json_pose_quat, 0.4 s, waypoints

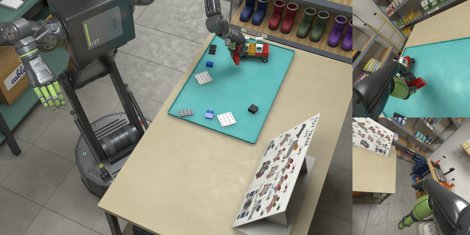R 368 -325 1263, 0 0 -100, 100 0 0, 96, tips 15 -12 123, 21 106 124, 4 106 125, -13 107 122, -28 104 102. L 321 521 914, 0 1 -100, -30 -95 0, 10, tips 15 -34 124, 24 -59 126, 6 -60 125, -10 -40 62, -21 -40 55. Base. Camera 1391 -532 2323, -52 34 -78, 58 81 -3
{"right": {"position": [0.368, -0.325, 1.263], "rotation": [0.001, -0.708, -0.706, 0.000], "gripper": 0.096, "thumb": [0.015, -0.012, 0.123], "index": [0.021, 0.106, 0.124], "middle": [0.004, 0.106, 0.125], "ring": [-0.013, 0.107, 0.122], "little": [-0.028, 0.104, 0.102]}, "left": {"position": [0.321, 0.521, 0.914], "rotation": [0.003, -0.988, 0.151, 0.002], "gripper": 0.010, "thumb": [0.015, -0.034, 0.124], "index": [0.024, -0.059, 0.126], "middle": [0.006, -0.060, 0.125], "ring": [-0.010, -0.040, 0.062], "little": [-0.021, -0.040, 0.055]}, "base": [0.000, 0.000, 0.000]}

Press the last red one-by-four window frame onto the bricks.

{"right": {"position": [0.368, -0.326, 1.263], "rotation": [0.001, -0.708, -0.706, -0.001]}, "left": {"position": [0.330, 0.577, 0.972], "rotation": [-0.002, -0.975, 0.224, 0.003], "gripper": 0.000, "thumb": [0.017, -0.053, 0.117], "index": [0.022, -0.049, 0.122], "middle": [0.006, -0.052, 0.121], "ring": [-0.010, -0.041, 0.057], "little": [-0.021, -0.041, 0.052]}}
